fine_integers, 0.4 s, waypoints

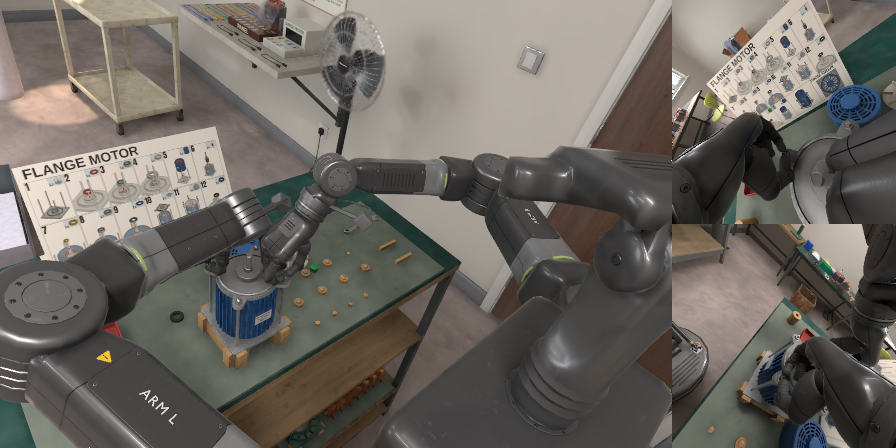R 435 -48 1045, 0 -1 -100, -3 100 -1, 0, tips 17 35 106, 19 56 107, 6 44 70, -10 40 62, -21 40 56. L 532 54 1045, -1 1 -100, -99 -12 1, 0, tips 18 -35 106, 19 -56 107, 7 -43 70, -10 -41 62, -21 -40 56. Base. Camera -4 337 1664, 52 -59 -62, -64 -75 17
43467,-4760,104469,-510,31389,-166,15,1724,3481,10551,1860,5630,10736,615,4363,6987,-999,4024,6199,-2146,3959,5607,53234,5365,104492,23498,-20829,-148,0,1757,-3496,10556,1864,-5593,10742,651,-4322,7023,-984,-4095,6232,-2139,-3965,5611,0,0,0

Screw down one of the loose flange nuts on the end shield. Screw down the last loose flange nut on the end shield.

43473,-4951,104437,9277,30041,-39,40,1830,4246,10296,1986,4873,10435,615,4363,6687,-996,4144,5876,-2070,4034,5385,53369,5209,104444,15812,-27072,73,8,1865,-4306,10278,2071,-4777,10379,654,-4422,6668,-981,-4139,5911,-2157,-4046,5314,2,-11,-5
